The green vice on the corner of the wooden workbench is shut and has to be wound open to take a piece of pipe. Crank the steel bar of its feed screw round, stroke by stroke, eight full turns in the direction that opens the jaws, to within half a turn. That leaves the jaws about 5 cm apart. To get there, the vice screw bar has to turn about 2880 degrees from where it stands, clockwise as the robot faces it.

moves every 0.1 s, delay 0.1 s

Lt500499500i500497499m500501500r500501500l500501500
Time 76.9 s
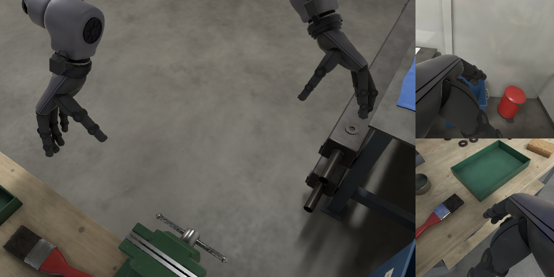C555 R438643347532580449408539503096t515488623i526605624m505606625r484606622l460602603e470581449 L562635364473571435407499537096t515512623i526395624m505394625r484394622l460398603e606574459

Lt502484501i501490495m500516500r501511501l503512506
Lt503475502i501492496m500520501r502520503l503515506
Lt506458501i501492496m500516502r502520502l503516506
Lt504469501i501492496m500519498r502520500l504516504
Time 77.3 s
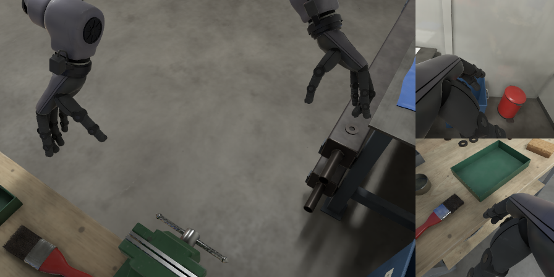C555 R438643347532580449408539503096t515488623i526605624m505606625r484606622l460602603e470581449 L562635364473571435407499537072t518488625i526389622m505412626r486411624l464415610e606574459

Lt503474499m500519496r502519498l504517502
Li501492496m500519496r502519497l504517501
Lt501493499i501492495m500518493r502518495l504517500
Li501492495m500517492r501518494l503517498
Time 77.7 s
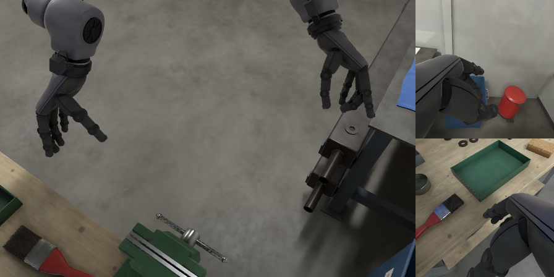C555 R438643347532580449408539503096t515488623i526605624m505606625r484606622l460602603e470581449 L562635364473571435407499537040t521462625i527381618m505434622r488435621l469439612e606574459

Li501493495m500516491r501517493l503515497
Li501493495m500515490r501516491l502512497
Li501493495m500514489r501515490
Li501493495m500513488r501514489l501505498
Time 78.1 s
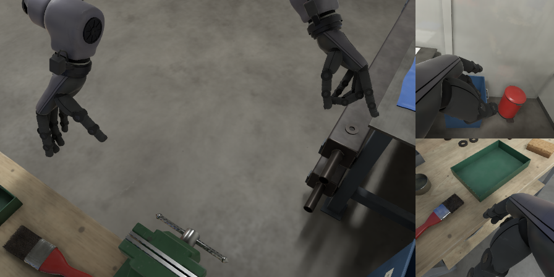C555 R438643347532580449408539503096t515488623i526605624m505606625r484606622l460602603e470581449 L562635364473571435407499537031t522461625i528377616m505455609r489456610l472455609e606574459

Li501493494m500511487r501513488l501504498
R498500503 L495501496500504497500i501493494m500510487r501512487l501504498
R496501508501502501500 L488502489500510493500i501493494m500509486r501510487l501503498
R494502512501503502500 L482502484500514490500i501493494m500507486r501509486l501503498
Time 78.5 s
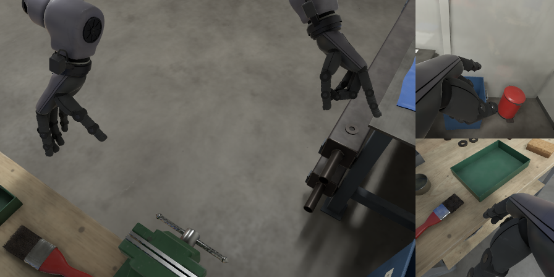C555 R437643349532580449408539504096t515488623i526605624m505606625r484606622l460602603e470581450 L560635362472572437409503542027t522461625i528372612m505468592r490471595l473459607e605575459

R493502512501503502500 L481503483500516489500i501493494m500504489r500506488l501503497
R493502512501502501500 L481503484500516488500i501493494m500501492r500503490l501503497
R493502513501502501500 L481503483500515488500i501493494m500499494r500500493l501504497
R494501513501503502500 L481503484500515488500i501494493m500498494r500499494l501504496
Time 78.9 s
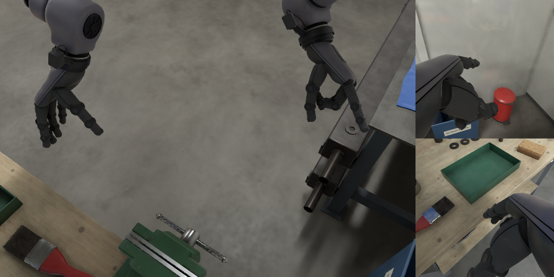C555 R435644354528581449407537507096t515488623i526605624m505606625r484606622l460602603e471583454 L552637355472577443423517561029t521462625i529365606m505472580r491477581l474464603e601578455

R494501513501503502500 L481503485500515488500i501494494m500498495r500498495l501504496
R495501512501503501500 L480503485500515489500i501494493m500497495r500498495l501503496
R494501512501502501500 L480503484500515489500i501494493m500497495r500498495l501503496
R494501512501502502500 L480503484499516489500i501495493m500497495r500498495l501503496
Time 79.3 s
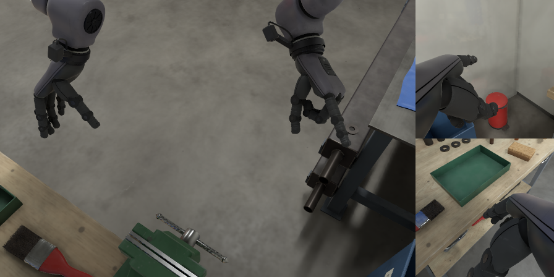C555 R432645359524583449407535512096t515488623i526605624m505606625r484606622l460602603e472585458 L544638349473582449441528576033t522461625i530360601m505468573r490474574l475469598e597582450

R494501513501503502500 L480503484499516488500i501495493m500497495r500498495l500503496
R494500513501503502500 L480503485498515488500m500496496r500497495l500502496
R495500514501503501500 L479503484498515488500m500496496r500497495l500502496
R495500514501502501500 L480504485498515489500m500496497r500497496l500502496
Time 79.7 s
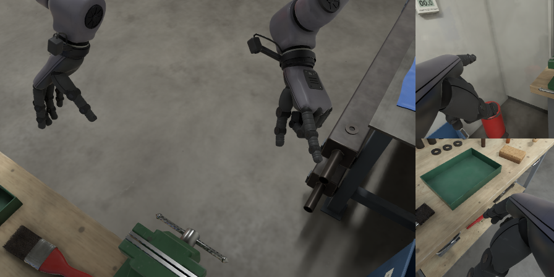C555 R430645363521584450406532515096t515488623i526605624m505606625r484606622l460602603e473586461 L537639343477584452462538584036t522461625i530357598m505464568r490472568l476472593e595584445

R495500513501502502500 L480504485498515488500m500496497r500497496l500502495
R495499512501502502500 L480504485498515488500r500496496l500502495
R495499513501503502500 L480504486498515488500m500499499r500496496l500501495
R495499513501503501500 L480504486498515488500t500499500r500496496l500501495
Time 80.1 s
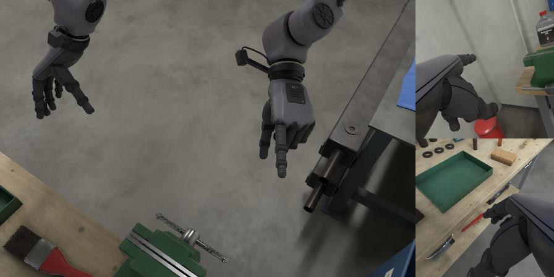C555 R427645370516585450406529519096t515488623i526605624m505606625r484606622l460602603e474588466 L527641337482587454491545589038t522462625i530357598m505460564r489467562l476474586e590587437

R496500513501503501500 L480505487497514489500r500496497l500501495
R495499513501502502500 L479504486497514489500r500497498l500501495
R496499514501502502500 L479504486496515488500t500499499l500500495
R497498510 L485503489497511491500t500499499l500500495
